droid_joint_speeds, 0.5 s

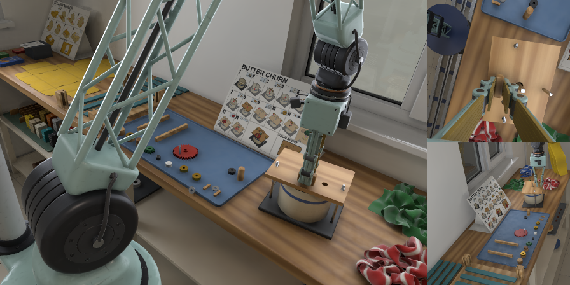R joints 13 26 126 1 28 -115, 607 -133 167, 1 0 -100, 98 19 1, 17. Torso joints 167. Base. Camera -148 -395 716, 67 53 -53, 65 -76 7

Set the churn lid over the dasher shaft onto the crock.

[0.00, 0.02, 0.00, 0.00, -0.01, 0.00, 1.00, 0.000, 0.000, 0.000, 0.000]
